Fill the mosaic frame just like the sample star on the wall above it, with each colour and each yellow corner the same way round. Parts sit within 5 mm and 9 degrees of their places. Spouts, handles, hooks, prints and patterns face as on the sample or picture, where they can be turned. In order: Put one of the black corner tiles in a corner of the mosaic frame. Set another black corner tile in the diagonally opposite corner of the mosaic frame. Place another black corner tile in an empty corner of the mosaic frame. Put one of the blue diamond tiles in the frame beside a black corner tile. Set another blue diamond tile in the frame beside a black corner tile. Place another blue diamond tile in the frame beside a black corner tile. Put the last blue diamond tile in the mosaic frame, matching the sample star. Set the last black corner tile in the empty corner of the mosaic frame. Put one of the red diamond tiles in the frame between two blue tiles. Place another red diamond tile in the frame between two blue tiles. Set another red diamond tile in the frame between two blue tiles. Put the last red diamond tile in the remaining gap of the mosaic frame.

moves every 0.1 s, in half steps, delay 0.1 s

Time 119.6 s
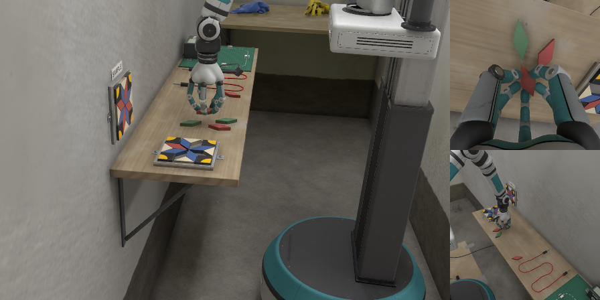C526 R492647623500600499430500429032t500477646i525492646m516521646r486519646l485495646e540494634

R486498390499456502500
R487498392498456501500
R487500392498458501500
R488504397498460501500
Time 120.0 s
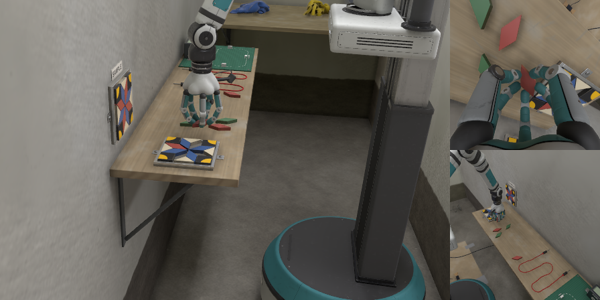C526 R488647599500600499457499410032t500477646i525492646m516521646r486519646l485495646e540498620

R489506408498464501500
R491508430499472502500
R496510455499482502500
R498508478498490501500
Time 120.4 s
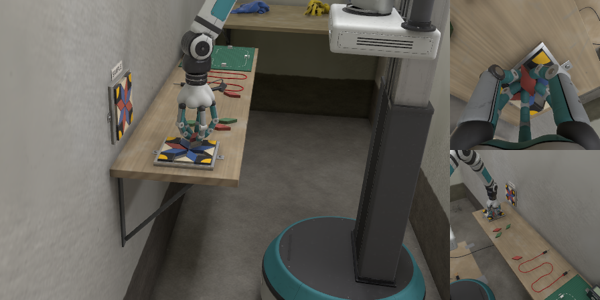C526 R485649581499600499480499402032t500477646i525492646m516521646r486519646l485495646e541504609

R500504494
R500500500
Ri493502497m494494497l504500498
R502498501
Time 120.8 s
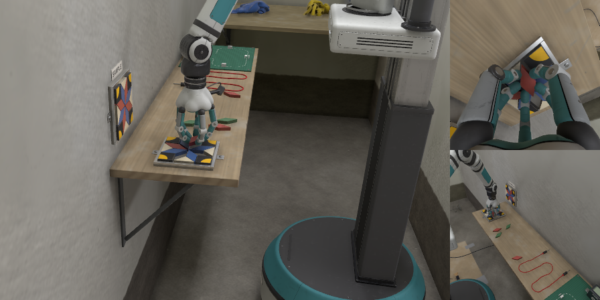C526 R485650579499600498483498402032t500477646i525492646m516521646r486519646l485495646e540506608

hold
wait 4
R503496503
hold
hold
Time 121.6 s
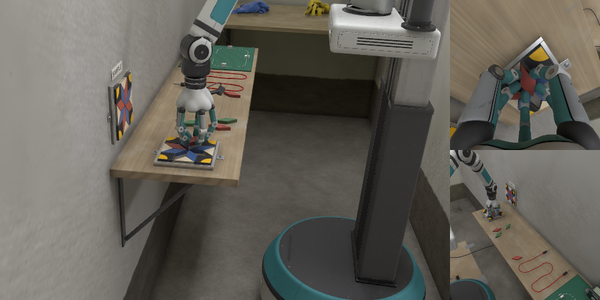C526 R485650579499600498483498402032t500477646i525493646m516521647r486519646l485495646e540506608

hold
R501500502502500501500
R501502502504500501500
R502502501i493501497l503502498
